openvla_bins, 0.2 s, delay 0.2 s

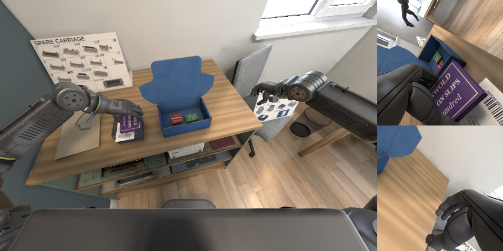R 309 -122 573, -4 43 90, -27 -87 41, 36, tips 13 15 104, 18 63 105, 3 63 105, -11 63 102, -23 65 91. L -245 -28 525, -8 35 93, -97 21 -16, 77, tips 13 4 104, 18 -87 105, 4 -84 106, -10 -84 102, -23 -82 89. Base. Head 0 54. Camera 1339, 0 -58 -81

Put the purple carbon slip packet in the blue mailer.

128 128 128 128 128 128 114 128 128 128 128 128 128 128 128 128 128 128 128 128 128 128 164 117 135 128 128 128 196 128 128 128 128 128 128 128 128 128 128 128 128 128 128 128 128 128 128 128 128
